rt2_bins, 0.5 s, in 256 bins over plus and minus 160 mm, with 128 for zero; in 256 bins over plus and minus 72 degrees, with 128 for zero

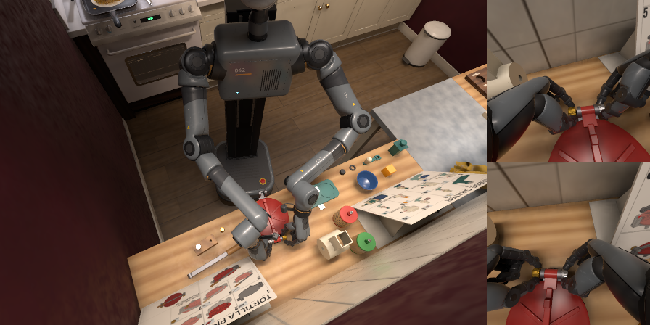R 654 -17 38, -45 51 -74, 80 -14 -58, 3, tips 16 34 122, 25 63 124, 6 44 65, -13 42 58. L 644 57 37, 1 -44 -90, -91 -38 18, 3, tips 17 -33 123, 25 -62 125, 6 -44 67, -13 -40 59. Base. Camera 809 -174 1070, -44 10 -89, 14 99 4

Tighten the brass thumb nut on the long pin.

0 129 128 129 127 139 128 255 128 128 128 128 128 128 128 129 127 128 128 128 127 128 128 129 116 128 255 127 128 127 128 128 128 128 128 126 128 127 127 128 128 128
